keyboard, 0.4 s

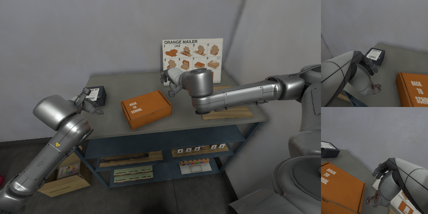R 32 372 522, -18 90 39, -36 -43 83, 64, tips 12 11 134, 25 91 135, 7 91 135, -11 91 131. L -280 420 426, 37 82 44, 76 1 -65, 34, tips 14 -25 134, 25 -76 135, 7 -76 135, -11 -76 131. Base. Head -19 44. Camera 1403, 0 69 72, 100 0 0

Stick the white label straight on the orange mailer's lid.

R> x1 L> a20 r2 w18 i7 e3 j11 x8 thumb 0 -4 0 index 0 4 -1 middle 0 2 0 ring 0 3 0
